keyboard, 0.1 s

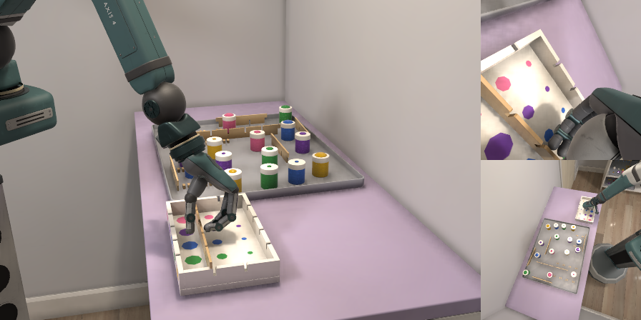R -66 462 841, -18 92 -35, 97 22 8, 16, tips 14 14 125, 20 44 118, 5 45 116. Base. Camera 504, -1 37 93, 100 2 0

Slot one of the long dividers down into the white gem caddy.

> r11 w7 q1 thumb 1 3 1
